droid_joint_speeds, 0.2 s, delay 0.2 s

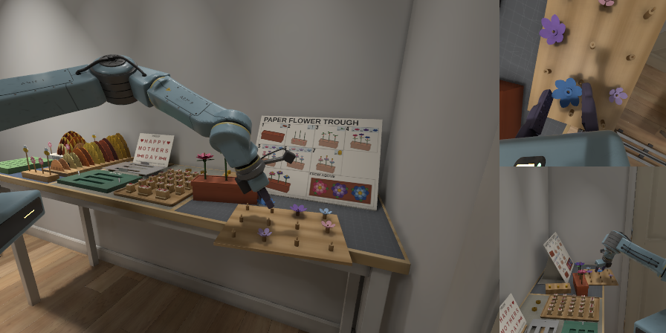R joints -22 70 -60 80 -77 -56 -43, 756 -91 855, 47 -4 -88, -6 -100 1, 46. Torso joints 507. Camera 538 -556 1084, 33 91 -26, 94 -34 2

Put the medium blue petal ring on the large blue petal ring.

[-0.43, -0.16, -0.28, 0.13, -0.28, -0.07, 0.66, 0.36, 0.003]
